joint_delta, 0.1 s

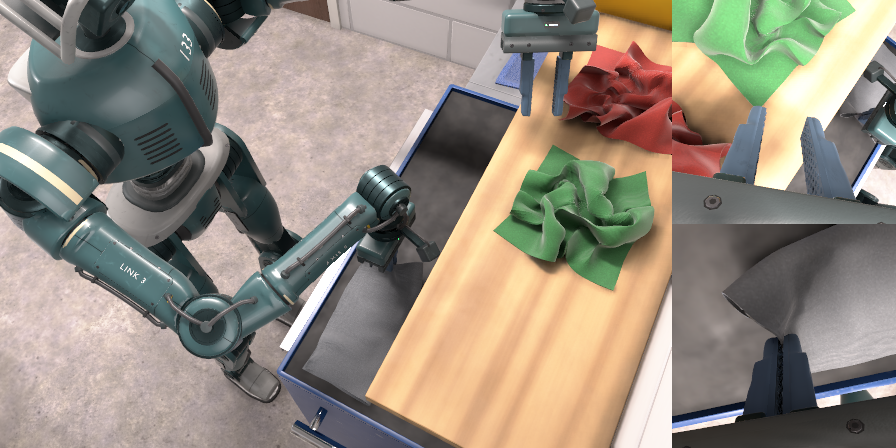R joints 70 8 -72 81 67 -102 68, 470 11 438, 0 -3 -100, 0 -100 3, 2. L joints 93 26 -46 54 86 -99 -36, 624 182 730, 25 -52 -82, -91 -42 0, 29. Torso joints 498. Base. Camera 736 -403 1417, -34 39 -86, 86 49 -12

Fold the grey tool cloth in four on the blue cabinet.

R505526520529515491498499 B500500500
